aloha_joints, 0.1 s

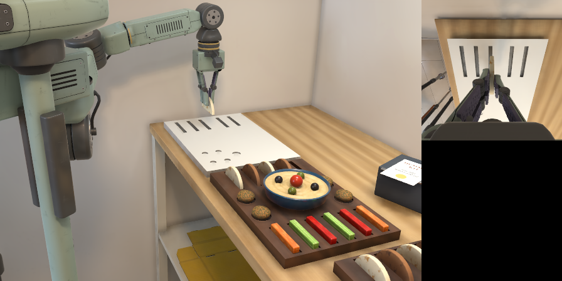R joints -48 104 82 78 77 100 89, 801 78 107, 0 0 -100, 85 -52 0, 8. Torso joints 618. Base. Camera -270 -729 517, 74 55 -38, 60 -80 2
[-0.841, 1.823, 1.437, 1.364, 1.349, 1.748, 1.560, 0.07, 0.618, 0.000, 0.000, 0.000]

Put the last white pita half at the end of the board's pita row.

[-0.800, 1.843, 1.421, 1.441, 1.317, 1.751, 1.437, 0.07, 0.618, 0.000, 0.000, 0.000]
